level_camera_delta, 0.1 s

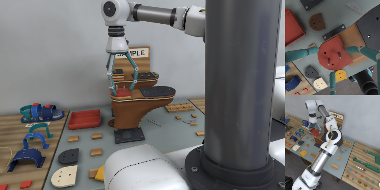R -94 255 689, 0 100 -1, 67 -1 -74, 76, tips 0 -45 199, 38 22 199, -38 22 199. Base. Camera 485, 0 38 93, 100 0 0

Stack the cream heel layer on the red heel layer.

R493484483500502500501t500500500i500500500m499500500 B500500500
